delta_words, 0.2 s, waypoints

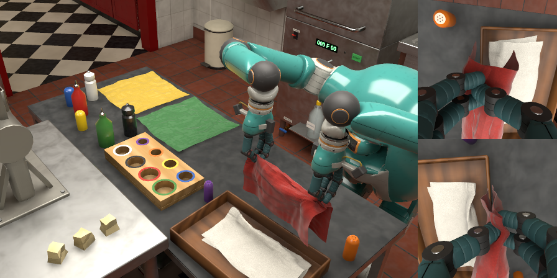R 118 705 916, -6 100 -5, 72 7 69, 0, tips 0 6 141, 12 17 144, -12 16 145. L 255 693 756, -4 100 -3, -73 -5 -68, 0, tips 0 -7 140, 12 -10 144, -12 -7 145. Base. Camera 902, 0 57 82, 100 0 0

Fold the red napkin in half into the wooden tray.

R left 19 down 1 near 17 tipright 1t500519487i500485494m500478491 L left 18 down 4 near 16 tipright 1t500483487i500517492m500518491 B500500500
